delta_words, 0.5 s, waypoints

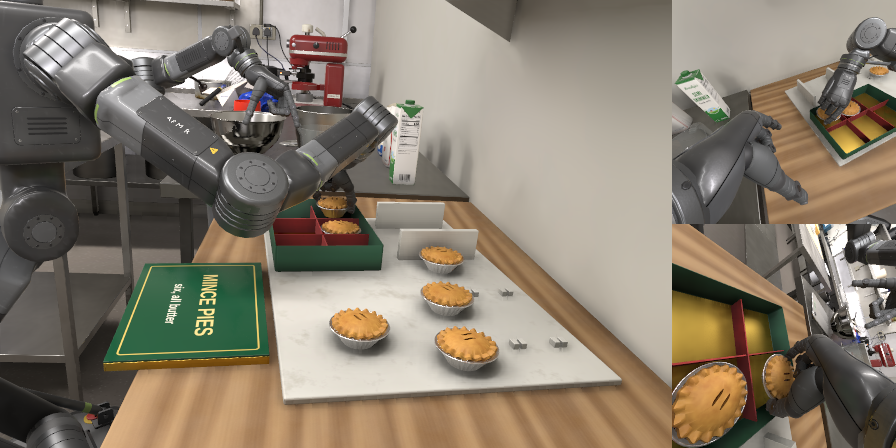R 17 312 1039, 19 94 28, -82 -1 57, 44, tips 14 7 125, 15 87 126, 6 44 69, -10 41 61, -22 41 55. L -137 175 1208, 3 91 -42, -100 -1 -8, 72, tips 16 12 123, 16 -106 124, 6 -44 75, -10 -40 66, -22 -39 60. Base. Camera 375, 2 33 95, 100 -7 0

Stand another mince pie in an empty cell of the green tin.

R down 23 tipaway 0 open 1t500499500i500501500m500500500r500500500l500500500 L right 0 close 1t500500500i500500500m500500500r500500500l500500500 B500500500
